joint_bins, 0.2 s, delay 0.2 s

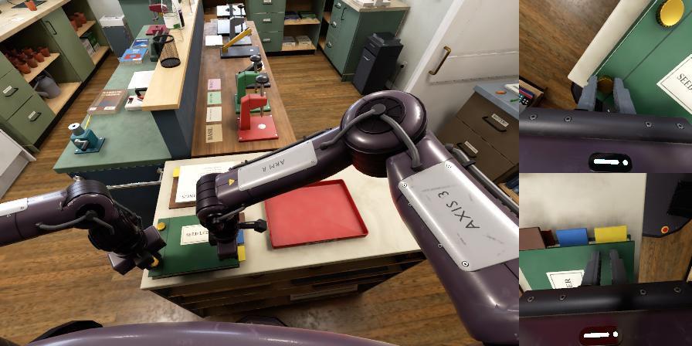R joints 96 -13 -120 90 -59 5 91, 346 107 46, 0 0 -100, -98 -21 0, 13. L joints 78 83 -107 129 -68 -19 -2, 294 315 52, 0 0 -100, 71 -70 0, 23. Torso joints 818. Base. Head 4 50. Camera 131 9 664, 63 5 -77, 7 -100 0

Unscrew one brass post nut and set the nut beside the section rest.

128 128 128 128 128 128 128 30 131 129 125 127 129 130 217 29 128 128 128 128 128 128
